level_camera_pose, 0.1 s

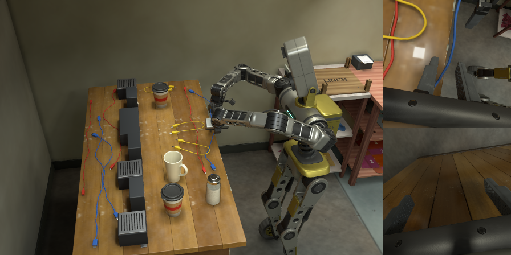R 137 1389 1835, 0 100 0, 23 0 -97, 110. L 118 1291 1639, -6 82 57, 99 0 11, 28. Base. Camera 2411, 0 61 79, 100 0 0
R534847709500600500523500403110 L529823660494582557599500511028 B500500500

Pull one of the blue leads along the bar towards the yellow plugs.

hold
